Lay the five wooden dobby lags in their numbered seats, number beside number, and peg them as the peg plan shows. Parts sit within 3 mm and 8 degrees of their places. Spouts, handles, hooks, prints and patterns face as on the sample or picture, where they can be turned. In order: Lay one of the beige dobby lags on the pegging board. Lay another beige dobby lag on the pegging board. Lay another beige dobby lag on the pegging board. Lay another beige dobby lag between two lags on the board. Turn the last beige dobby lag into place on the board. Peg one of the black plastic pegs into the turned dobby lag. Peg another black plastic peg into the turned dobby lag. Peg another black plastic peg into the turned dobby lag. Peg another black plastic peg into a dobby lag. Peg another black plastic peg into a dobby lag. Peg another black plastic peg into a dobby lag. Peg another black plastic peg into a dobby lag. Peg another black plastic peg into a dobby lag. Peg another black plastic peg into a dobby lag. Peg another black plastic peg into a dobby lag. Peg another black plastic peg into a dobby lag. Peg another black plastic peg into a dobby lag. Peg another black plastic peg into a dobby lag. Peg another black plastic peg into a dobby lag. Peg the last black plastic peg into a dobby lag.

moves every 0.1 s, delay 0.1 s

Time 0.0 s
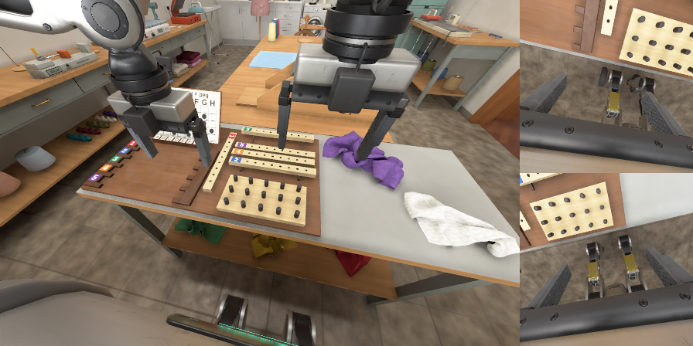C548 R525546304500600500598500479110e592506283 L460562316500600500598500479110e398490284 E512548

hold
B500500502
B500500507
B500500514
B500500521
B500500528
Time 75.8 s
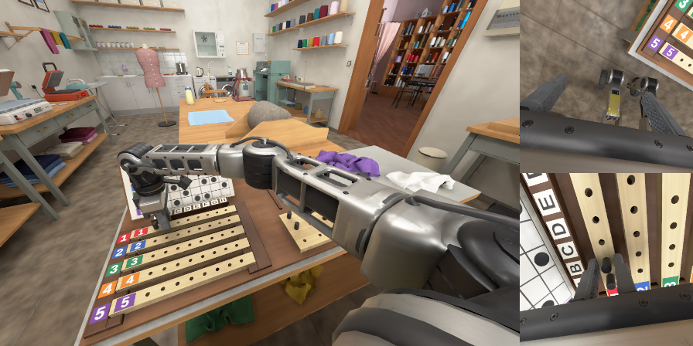C533 R433603339500600500536500407028e503544326 L411568255500600500581500559110e393495188 E464533

hold
R500497500
R500488500
R503479500
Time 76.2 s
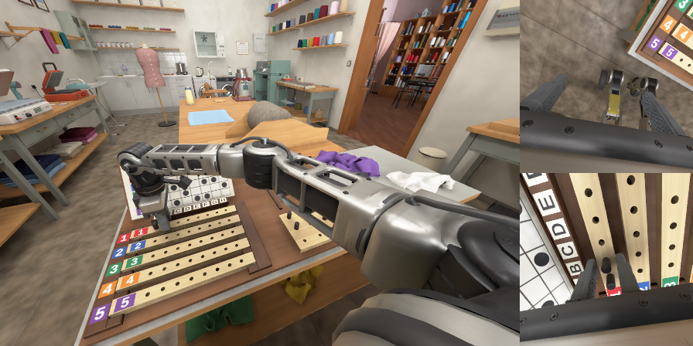C533 R433602339500600500536500407028e503544326 L411567255500600500581500559110e393495188 E464533

R520479499
R538485499
R550492500
R554497498
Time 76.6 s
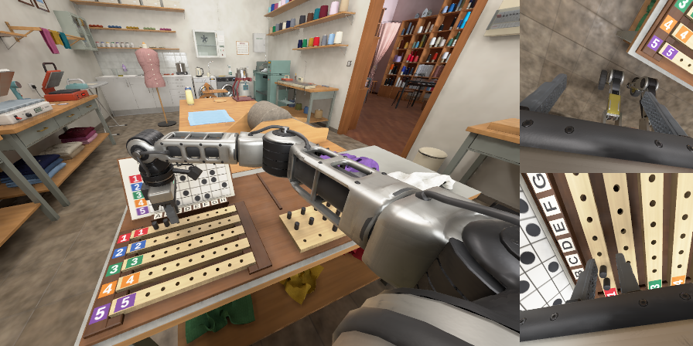C533 R443594338500600500536500407028e512540332 L411567255500600500581500559110e393495188 E464533

R556500497
R556501498
R556501498
R556501498
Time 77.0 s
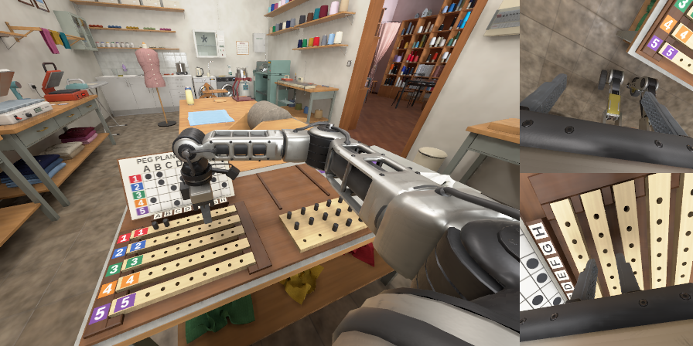C533 R467594338499600500536501407028e536540338 L411568255500600500581500559110e393495188 E464533

R557500498
R557501498
R556501498e556496487
R556501498e554494483 Le500500500
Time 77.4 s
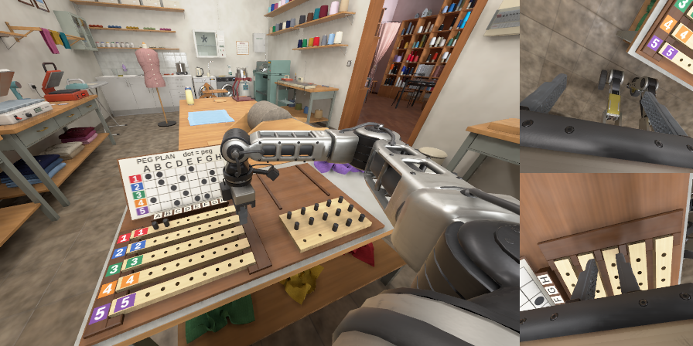C533 R491594337499600500536500407028e560540337 L411568255500600500581500559110e393495188 E464533

R556500498
R556500498
R555499499
R555501498
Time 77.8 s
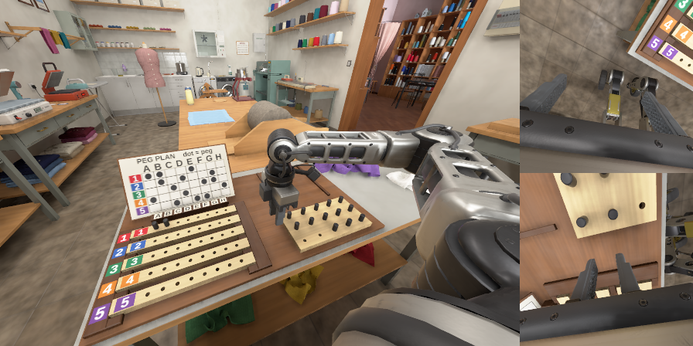C533 R515594336500600500536500407028e584538327 L411567255500600500581500559110e393495188 E464533

R555501498
R555500498
R555500498
R552501498
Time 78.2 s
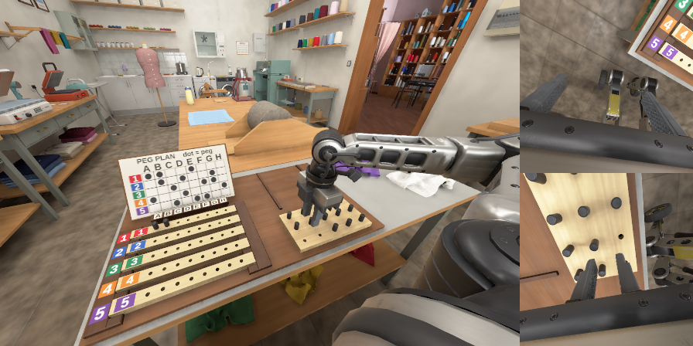C533 R539594335500600500536500407028e603535310 L411567255500600500581500559110e393495188 E464533

R541504499e520496464
R528507500e512501476
R514505500e505500488
hold
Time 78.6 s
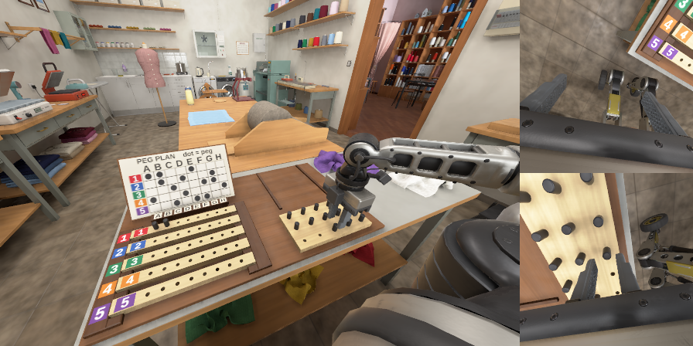C533 R555596335500600500536500407028e613533294 L411567255500600500581500559110e393495188 E464533

R500500500
hold
hold
hold
R500506500
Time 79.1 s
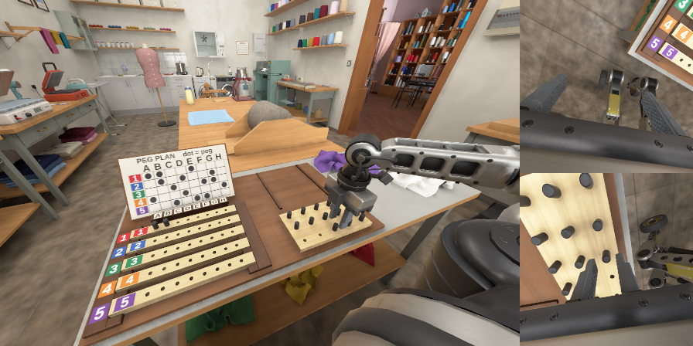C533 R555595335500600500536500407028e613533293 L411567255500600500581500559110e393495188 E464533

R500513500
R500516500
R500514500
R500508500
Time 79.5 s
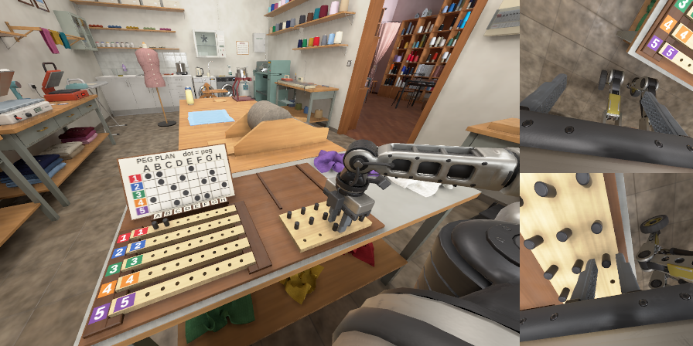C533 R555600335500600500536500407028e613533294 L411567255500600500581500559110e393495188 E464533

R500503500
hold
R500500500500500500472
hold
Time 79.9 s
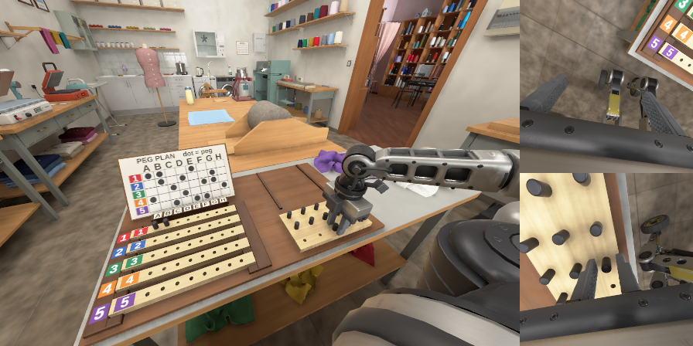C533 R555602334500600500536500407028e613533294 L411567255500600500581500559110e393495188 E464533

hold
hold
R500498500
R500489500
